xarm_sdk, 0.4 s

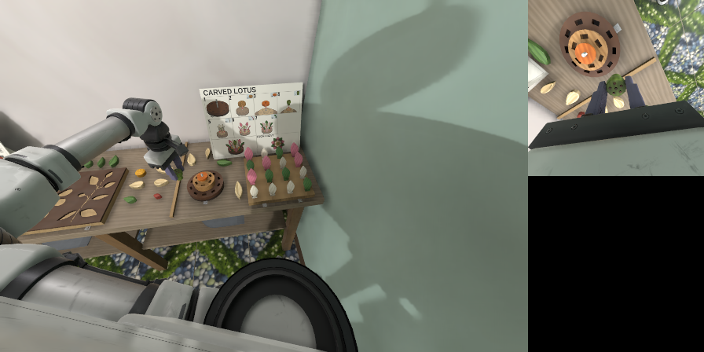R 599 374 934, 0 0 -100, -100 6 0, 32. Base. Camera 247 13 1386, 64 10 -76, 16 -99 0
arm.set_servo_cartesian([598.9, 374.1, 933.8, -179.8, 0.1, -93.6])
arm.set_gripper_position(251)
base.move(0.0, 0.0, 0.0)

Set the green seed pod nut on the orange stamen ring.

arm.set_servo_cartesian([638.9, 329.5, 933.3, -179.8, 0.1, -45.0])
arm.set_gripper_position(189)
base.move(0.1, 0.2, 0.0)
